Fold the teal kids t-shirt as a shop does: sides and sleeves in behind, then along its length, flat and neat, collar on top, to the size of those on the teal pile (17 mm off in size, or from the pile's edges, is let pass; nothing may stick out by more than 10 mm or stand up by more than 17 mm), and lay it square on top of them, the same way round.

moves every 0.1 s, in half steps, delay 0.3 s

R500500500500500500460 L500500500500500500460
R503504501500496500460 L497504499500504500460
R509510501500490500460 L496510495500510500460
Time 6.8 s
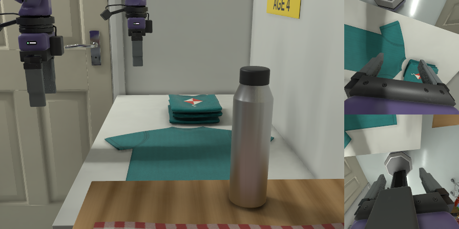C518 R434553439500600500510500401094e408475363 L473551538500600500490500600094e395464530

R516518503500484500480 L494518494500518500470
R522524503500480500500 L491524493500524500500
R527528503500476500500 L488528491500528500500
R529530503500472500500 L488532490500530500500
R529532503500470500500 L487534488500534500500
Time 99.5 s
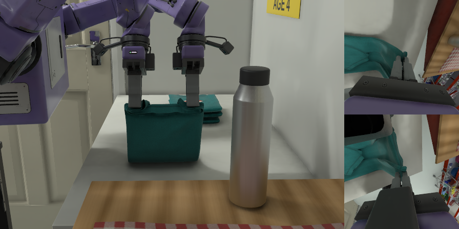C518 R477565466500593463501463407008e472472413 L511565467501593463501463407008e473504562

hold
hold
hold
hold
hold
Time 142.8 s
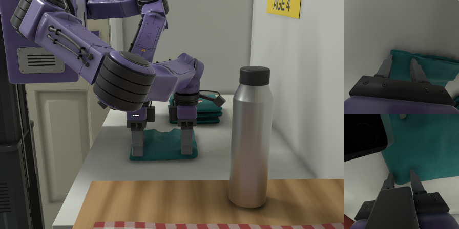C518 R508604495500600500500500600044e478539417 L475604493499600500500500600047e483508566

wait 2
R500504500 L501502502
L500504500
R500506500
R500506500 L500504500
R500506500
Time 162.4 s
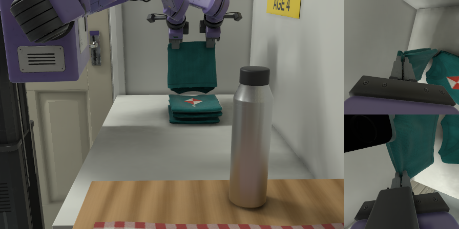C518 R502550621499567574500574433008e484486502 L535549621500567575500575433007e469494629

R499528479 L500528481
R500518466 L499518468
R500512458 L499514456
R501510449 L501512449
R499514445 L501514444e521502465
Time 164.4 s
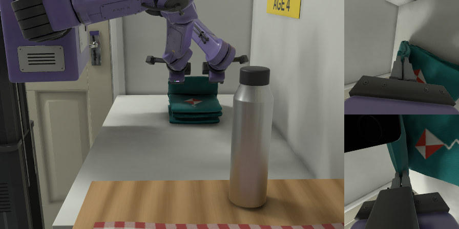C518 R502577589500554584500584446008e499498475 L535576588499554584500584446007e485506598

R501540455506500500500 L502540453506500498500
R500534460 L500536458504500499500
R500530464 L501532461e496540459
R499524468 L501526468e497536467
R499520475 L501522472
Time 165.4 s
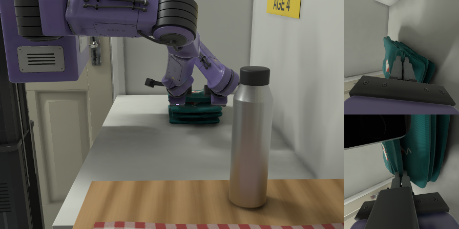C518 R503589574500549587500587451008e501515457 L535589573500550587500587450008e486520578

hold
R500494500 L500494500
R499488498 L500488500
R501488496 L501488497
R500492494 L501492496
R501496491 L500496494
R500498489 L501498491
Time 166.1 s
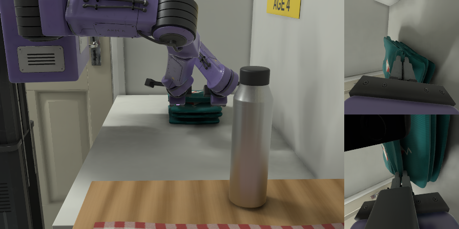C518 R503589573500550587500587450008e501515456 L535589572500550587500587450008e486520578

R500500487 L500500489
R499500485 L500500487
R499500485 L500500487
R501500485 L500500487
R499500485 L500500489
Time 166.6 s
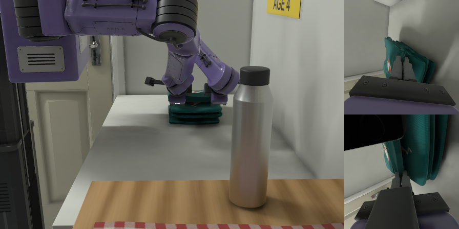C518 R503588572500550587500587450008e500514454 L535588571500550587500587450007e486519577

R500500487 L500502489
R500500487 L501500491
R500500489 L501500491
L500500494
hold
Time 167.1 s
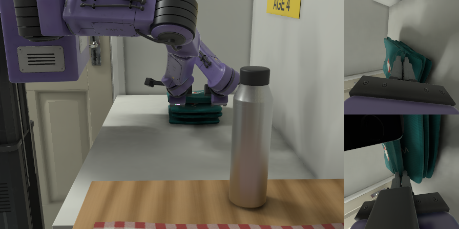C518 R503588569500550587500587450008e500514451 L535588569500550587500587450007e485520575

hold
hold
R500498500500500500510 L500498500500500500507
R499494498500500500515 L500494500500500500515
R501490496 L501490497
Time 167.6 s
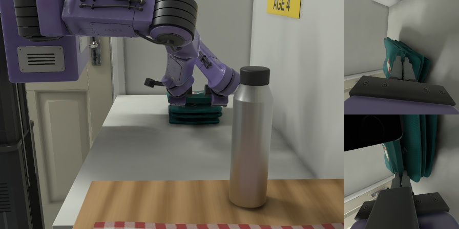C518 R503588568500550587500587450008e500514450 L535588568500550587500587450007e485520574

R500490494500500500505 L500490494500500500505
R500490489 L500490489
R500492483 L500492483
R499494475 L499494475
R499496468 L499496467
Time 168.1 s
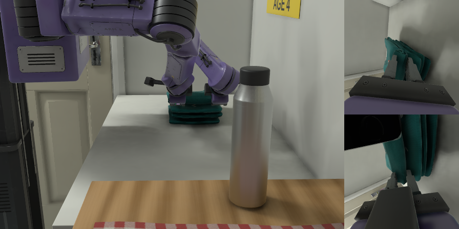C518 R503587567500550587500587450028e500513449 L535587567500550587500587450027e485519574

R501498461 L501498461
R500498460 L500498458
R500496460 L500496460
R499492462 L501492461
R499482468 L501482468
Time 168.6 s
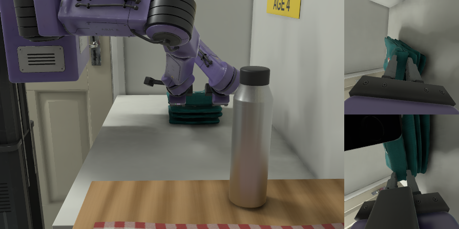C518 R503586561500550587500587450028e498513444 L535586562500550587500587450027e484520569

R499476475 L499476475
R499478485 L499478485
hold
R499496498 L499496498
hold
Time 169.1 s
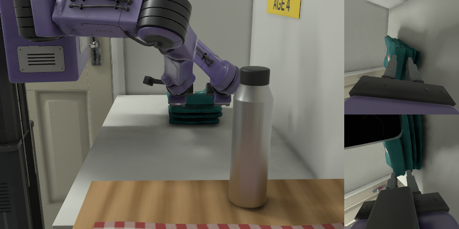C518 R503583555500550587500587450028e495513436 L536583555500550587500587450027e482521562

hold
hold
hold
Re497514492 L500500500e499500498
Le501506502
Re489530483
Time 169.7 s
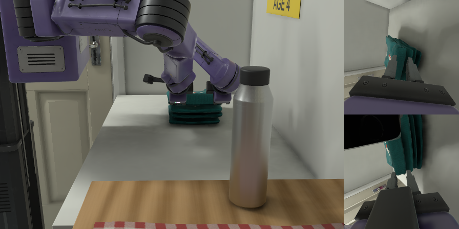C518 R503582554500550587500587450028e495512434 L535582554500550587500587450027e482520561

Re486546478
Re479568471
Re474576469
Re471578472
R501498502498500501478e475568483 L499498503498500501478
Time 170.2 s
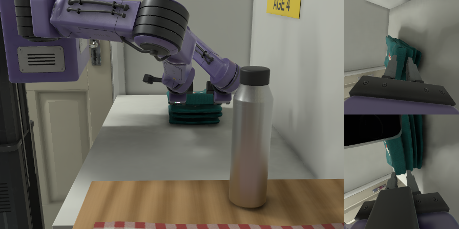C518 R503582554499550587500587450028e494516432 L536582554500550587500587450027e482521562

R501496508492500501500e494528502 L499496509492500501500
R499492515483500500500e514490522 L500494517483500500500
R500490523477500500500 L500492523477500500500
R499488528472500499500 L499488528470500500500
R501488532468500499500 L499486532466500500500
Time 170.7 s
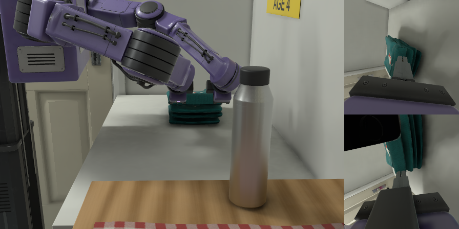C518 R503582554499552586500586448002e489529428 L535582555500552586500586448001e482520563

R501488532463500498500 L500486534464500500500
R500488536461500499500 L500486534462498501500e504474611
R499488539460500500500 L498488537460498500500e500484613
R500490540458500500500e527444599 L499490539458498500500e492492615
R500492540455500499500e520444608 L500492540455500499500e485492618
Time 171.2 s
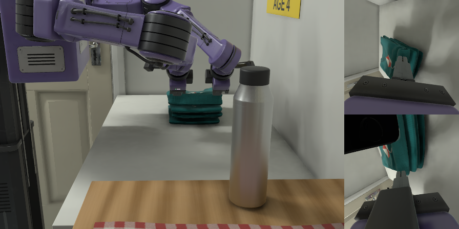C518 R503580560499568573500573432002e495522437 L535580560500568573500573432001e486511579

R498496541455500499500e513450612 L500496542455500499500e476500617
R498498541455500499500e504452618 L500498542455500499500e474508611
R498500541455500499500e496460620 L498502543456500501500e468516605
R500504540455500499500 L498504541456500501500e460522601
R500506540455500499500 L500506540456500501500
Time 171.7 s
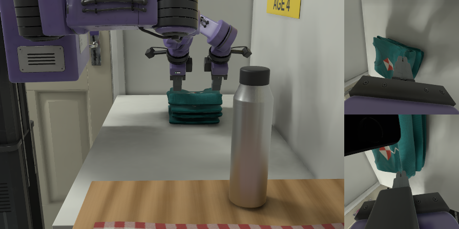C518 R503578568499586550500550414002e501511457 L535578568500587550500550413001e485509602

R499508539458500500500 L499508539458500500500
R499508539460500500500e467496616 L501508538460500500500
R498510537463500498500e464512608 L500510534463500498500
R499510532466500500500e461518599 L499510532465498498500
R497510529470500500500e459516587 L499512528468498499500
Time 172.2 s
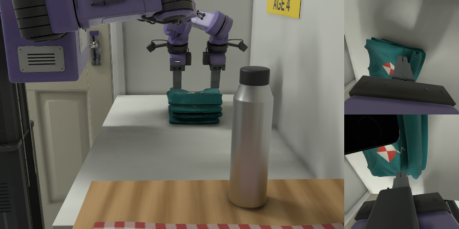C518 R503579575499597525500525403002e499505481 L535579575499597525500525403001e477513621

R497508522474500499500e461516574 L501510525472498499500
R498510518480500499500e466516559 L499512520479500501500
R500520511 L500520513
R499530504 L499530504
R502536499 L501534502497500499500
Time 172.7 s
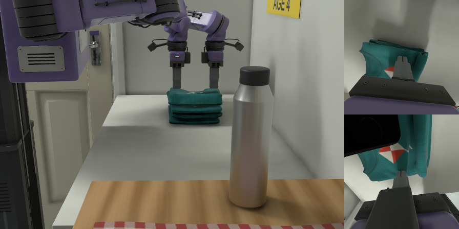C518 R502581582499600500500500400002e491507500 L535581582500600499501499400001e469518632

R502534499 L500534500
R500530500 L500530500
R498522501 L500524500
hold
hold
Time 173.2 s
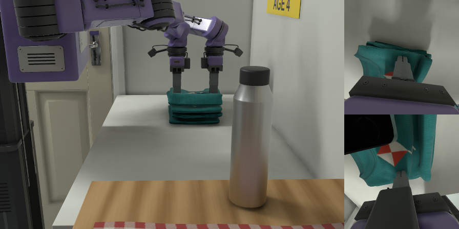C518 R503587583500600496500496400002e488511505 L535587583500600495501495400001e467520634

hold
R500502500
hold
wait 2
R500502500 L500502500
hold
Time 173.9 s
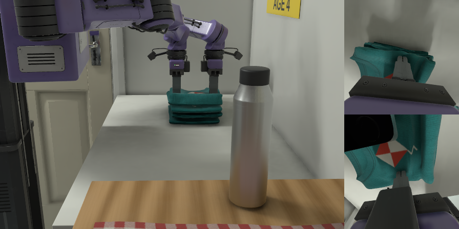C518 R502589583500600497500497400002e488512505 L535589583500600495501495400001e467522634

R500504500
hold
L500504500
hold
R500504500 L500502500
L500502500
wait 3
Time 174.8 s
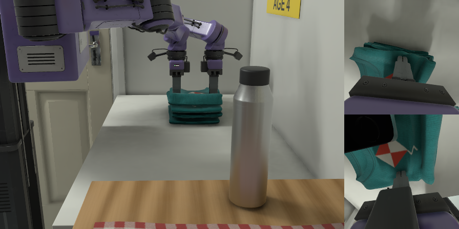C518 R502590583500600497500497400002e488512505 L535589583500600495501495400001e467522634

L500504500
R499504498
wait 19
R500504500
hold
hold
R501504496 L501502496
R500504494500500500507 L502502493500500500508
R500504489 L501504491
R500504487498500501513 L500504489500500500512
R500504487 L500502489
R501504491498500501507 L500502489500500500507
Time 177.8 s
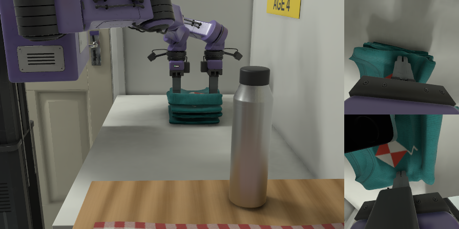C518 R502590583500600497500497400007e488512505 L535589583500600495501495400007e467522634

R500504489 L500504489
R500504489501500502507 L500504489500500500507
R502504489 L500504489
R500504489501500502507 L500502489500500500507
R500504489 L502502489
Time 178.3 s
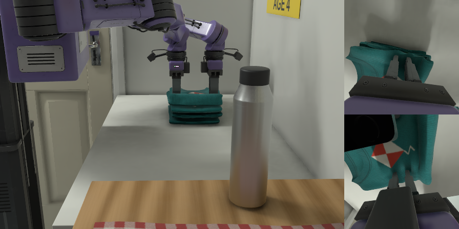C518 R502590581500600496500496400026e489511503 L535589581501600495501495400027e468521633

R500504489500500500507 L500504489500500500507
R502504487 L500504489
R500504489498500501508 L500504489500500500507
R502504489 L502502489
R500504489498500501507 L502502489500500500507
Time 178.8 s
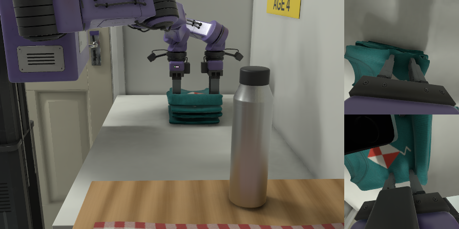C518 R502590579500600497500497400040e491510501 L535589579501600496501496400040e469521632

R502504487 L500504487
R500504489500500500507 L500504489500500500507
R502504487 L500504489
R500504489500500500507 L500502489498500501507
R502504487 L500502489
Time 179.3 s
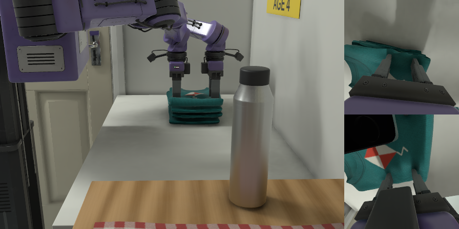C518 R502590576500600497500497400059e492509499 L535589577501600496501496400060e470521631

R500504489498498501507 L500502489498500501506
R502504487 L502504489
R502504489498500501507 L500504489500500500507
R502504487 L502504487
R500504489500500500507 L500502489500500500507
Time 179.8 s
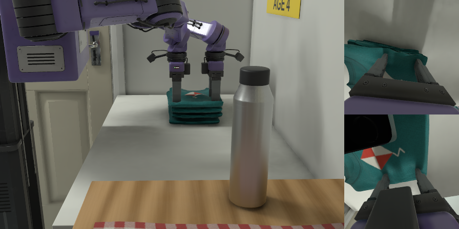C518 R502590574500600497500497400073e493508497 L535589575500600496501496400073e471521630

R500506487 L502502487
R500504489498500501507 L500504489498500501507
R501504491
L501502496
hold
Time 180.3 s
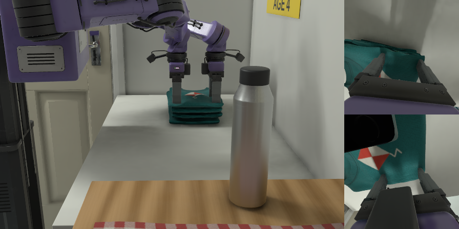C518 R502590572500600497500497400092e494507495 L535589573500600496501496400092e472521629

L501502497
hold
hold
hold
R501498497 L501498497
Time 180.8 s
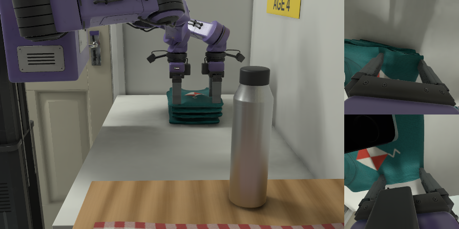C518 R502590572499600497500497400093e494507495 L535589572500600496501496400093e472521628

R501492497 L501490497
R501482497 L501480497
R501472497 L499470498
R499460498 L499460498
R499452498 L500452500
R500450500e500478489 L500450500
R500454500 L500452500
